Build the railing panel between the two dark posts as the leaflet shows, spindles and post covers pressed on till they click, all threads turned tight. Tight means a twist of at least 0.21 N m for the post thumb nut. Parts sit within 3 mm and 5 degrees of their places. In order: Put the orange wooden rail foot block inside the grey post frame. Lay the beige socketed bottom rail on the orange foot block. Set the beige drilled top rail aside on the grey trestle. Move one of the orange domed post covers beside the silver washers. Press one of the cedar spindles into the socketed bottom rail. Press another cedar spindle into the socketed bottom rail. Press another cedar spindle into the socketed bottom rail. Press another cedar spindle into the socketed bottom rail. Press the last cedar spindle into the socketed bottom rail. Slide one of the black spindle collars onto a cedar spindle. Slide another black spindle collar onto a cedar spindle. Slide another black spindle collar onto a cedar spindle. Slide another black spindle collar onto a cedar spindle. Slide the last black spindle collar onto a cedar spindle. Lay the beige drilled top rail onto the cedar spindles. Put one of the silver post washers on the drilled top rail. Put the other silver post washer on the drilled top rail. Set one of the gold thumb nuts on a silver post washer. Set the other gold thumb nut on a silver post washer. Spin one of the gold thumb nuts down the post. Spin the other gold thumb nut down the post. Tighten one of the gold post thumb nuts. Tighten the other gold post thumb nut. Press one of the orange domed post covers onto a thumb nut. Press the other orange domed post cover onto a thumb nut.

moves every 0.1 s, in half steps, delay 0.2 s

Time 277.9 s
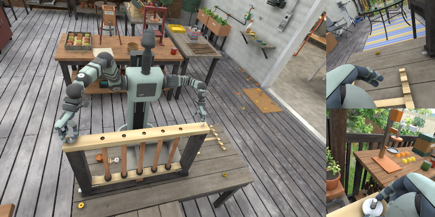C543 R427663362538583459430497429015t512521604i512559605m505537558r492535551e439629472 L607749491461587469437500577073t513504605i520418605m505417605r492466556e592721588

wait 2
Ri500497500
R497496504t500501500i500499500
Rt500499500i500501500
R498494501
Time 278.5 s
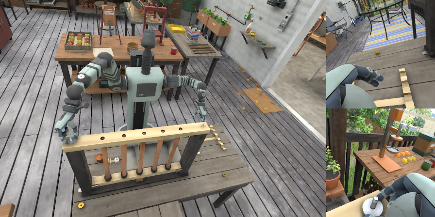C543 R427665362538583459430497429015t512521604i512559605m505537558r492535551e439629472 L607749491461587469437500577073t513504605i520418605m505417605r492466556e592721588

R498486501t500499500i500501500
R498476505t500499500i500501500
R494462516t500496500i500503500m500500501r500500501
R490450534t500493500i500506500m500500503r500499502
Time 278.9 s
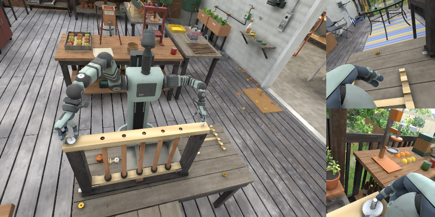C543 R427664362538583459430497429017t512519604i512561605m505537558r492535551e438629472 L607749491461587469437500577073t513504605i520418605m505417605r492466556e592721588

R483454557t500493500m500500504r500499503
R480466574r500499503
R482480569m500500502r500500502
R487490551e511486541
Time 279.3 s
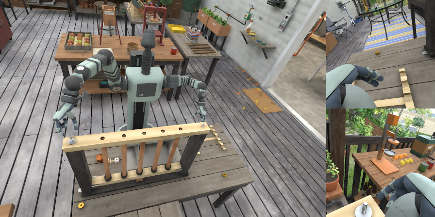C543 R425655369538583459430497429024t512514604i512566605m505536560r492534553e438626478 L607749491461587469437499577073t513504605i520418605m505417605r492466556e592721588

R493498526500500500500r500500501e513494518
hold
hold
hold
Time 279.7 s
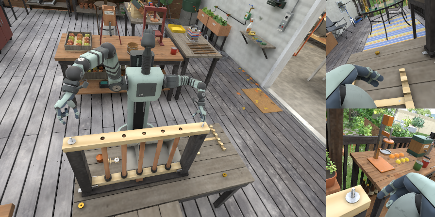C543 R422652379538583458429497429027t512512604i512567605m505536562r492534555e439623487 L607749492461587469437500577073t513504605i520418605m505417605r492466556e593721588

hold
hold
B502503500
B508513500
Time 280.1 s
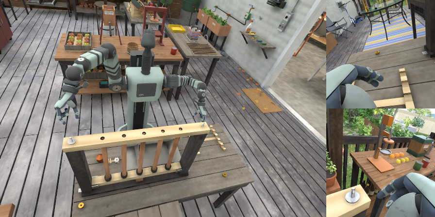C543 R422652379538583459430497429027t512512604i512567605m505536562r492534556e439623487 L607749491461587469437500577073t513504605i520418605m505417605r492466556e593721588

B517526500
B525538500
B530545500
B531547500
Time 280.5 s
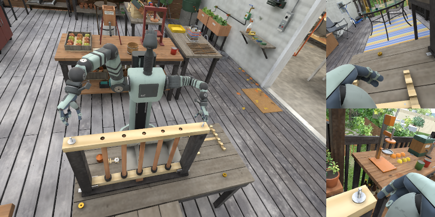C543 R428652377539582458429497429027t512512604i512567605m505536562r492534556e445623485 L614748489462587468437500577073t513504605i520418605m505417605r492466556e598721586

B529544500
B523536500
B515524500
B506510500
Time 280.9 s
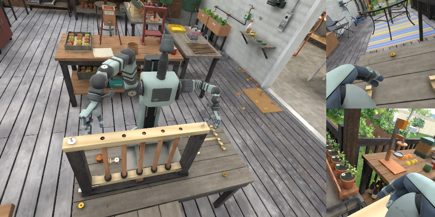C543 R453652369538583459430497429027t512512604i512567605m505536562r492534556e467623478 L637749481461587469437499577073t513504605i520418605m505417605r492466556e620721578

hold
hold
hold
hold
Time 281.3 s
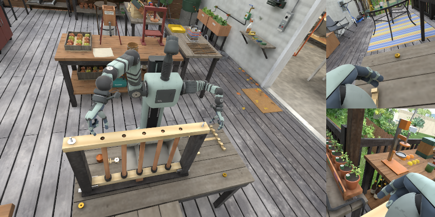C543 R456652368538583458429497429027t512512604i512567605m505536562r492534556e473623476 L641748480461587469437500577073t513504605i520418605m505417605r492466556e627721577

hold
hold
hold
hold
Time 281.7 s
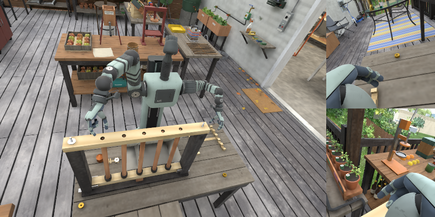C543 R457652368538583459430497429027t512512604i512567605m505536562r492534556e473623476 L642749480461587469437499577073t513504605i520418605m505417605r492466556e627721576

hold
hold
R492506515502496504500e510498502
R484514535505488506500e517496507
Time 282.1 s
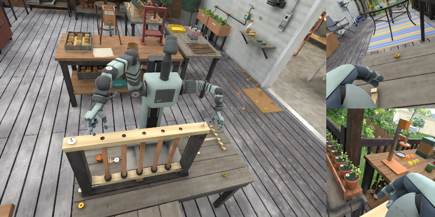C543 R456652368538583459430497429027t512512604i512567605m505536562r492534556e474623476 L641749480461587469437500577073t513504605i520418605m505417605r492466556e627721576

R473528560510478511500e519496511
R466542577513468514500e512498510
R466560577516458514500e495500503
R473574569517452512500e482504486
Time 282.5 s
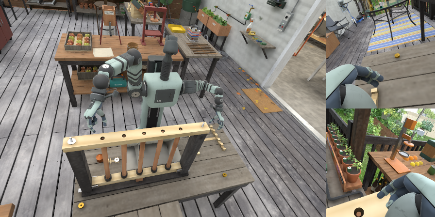C543 R454656375537586465436497423027t512512604i512567605m505536562r492534556e476622477 L641749480461587469437500577073t513504605i520418605m505417605r492466556e627721576

R484586550517446507500e476512460
R494592534515444504500e470522439
R502598521513442500500e460530431
R507600514513442498500e449536436
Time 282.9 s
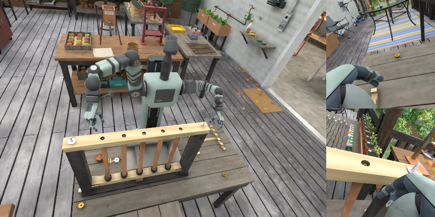C543 R448673390537593491469503405027t512512604i512567605m505536562r492534556e475623475 L641749480461587469437500577073t513504605i520418605m505417605r492466556e627721576

R511602513509442496500
R513604514508442494500
R511608514505442493500e432552451
R512608516504442494500e429556459
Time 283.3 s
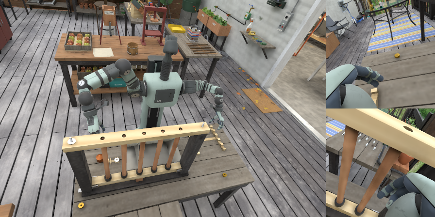C543 R450695393537592515511511401027t512512604i512567605m505536562r492534556e465630461 L641749480461587469437500577073t513504605i520418605m505417605r492466556e627721576

R514608520503442492500e432562462
R518610523502442490500e440570458
R519610524502442490500e449576456
R521608525502442490500e462582454
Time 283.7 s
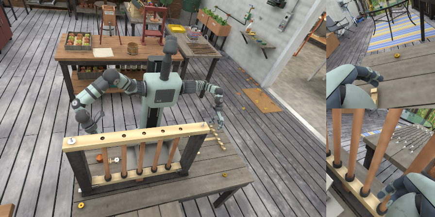C543 R453718397531589533552513415027t512512604i512567605m505536562r492534556e451642452 L641749480461587469437500577073t513504605i520418605m505417605r492466556e627721576

R525608528500442491500e472586456
R527610529499442489500e483592457
R526612530499442489500
R520614528497444490500
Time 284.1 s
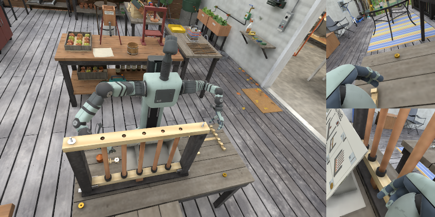C543 R457741403521587546583509445027t512512604i512567605m505536562r492534556e442659443 L641749480461587469437500577073t513504605i520418605m505417605r492466556e627721576

R515614526496448493500e505604464
R509612522496454493500e505606478
R502604519496464495500e505600487 Le500500500
R500592513496476497500e504592494
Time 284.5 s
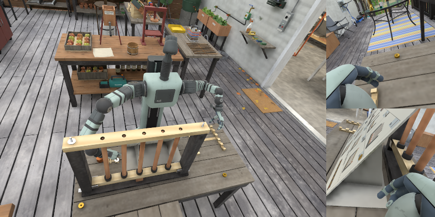C543 R461765408507586551598502482027t512512604i512567605m505536562r492534556e442680434 L641749480461587469437500577073t513504605i520418605m505417605r492466556e627721576

R501566506497486499500e504562500
R499540503e499540503
R500516500
R499506503
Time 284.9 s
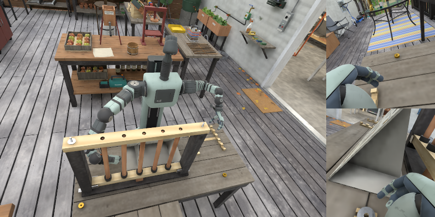C543 R461782410502587550600500497027t512512604i512567605m505536562r492534556e443699432 L641749480461587469437500577073t513504605i520418605m505417605r492466556e627721576

hold
R501498502
R501498502
R501504502
R500512504
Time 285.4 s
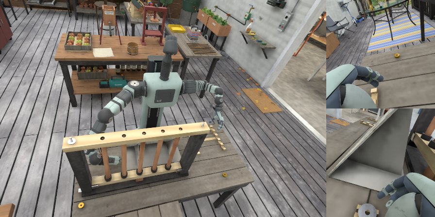C543 R461784410501587550600500498027t512512604i512567605m505536562r492534556e443701433 L641749480461587469437500577073t513504605i520418605m505417605r492466556e627721576

R499520507
R500526509
R501522506
R500514504
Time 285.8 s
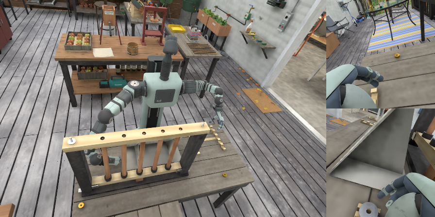C543 R462787411501587550600500498027t512512604i512567605m505536562r492534556e443703433 L641749480461587469437500577073t513504605i520418605m505417605r492466556e627721576

R500508504
hold
hold
hold
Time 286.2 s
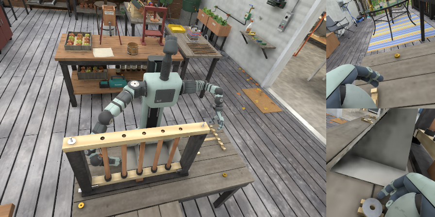C543 R462790411501587549600500498027t513512604i512567605m505536562r492534556e443705433 L641749480461587469437500577073t513504605i520418605m505417605r492466556e627721576

R498504505t499503500i500497500
Rt499507500i500493500
Rt499510500i500490500
Rt499502500i500499500
Rt499505500i500497500m500500499r500500498
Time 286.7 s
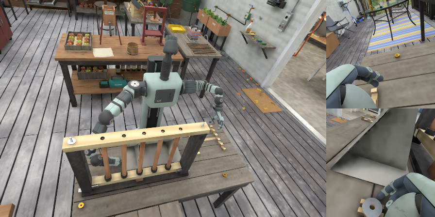C543 R462790411501587549600500498025t513512604i512564605m505536562r492534556e443705433 L641749480461587469437500577073t513504605i520418605m505417605r492466556e627721576

Rt499506499i501497499m500500498
Rm500500497r500500497
hold
Rm500500498r500501498
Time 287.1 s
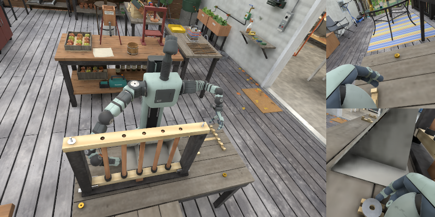C543 R461790411501587549600500498020t514515604i513559605m505536561r492534554e443705433 L641749480461587469437500577073t513504605i520418605m505417605r492466556e627721576

hold
Rm500500499
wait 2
R500490504
R500476504
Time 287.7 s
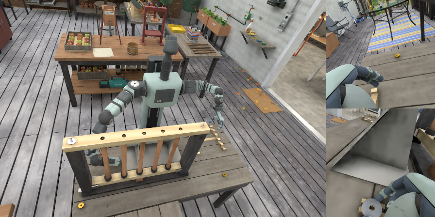C543 R461790411501587549600500498017t514517604i513557604m505537558r492535552e443706433 L641749480461587469437500577073t513504605i520418605m505417605r492466556e627721576

R499450503i500498500
R499426503t501502500
R496406502501502497500
R495394503e486412509
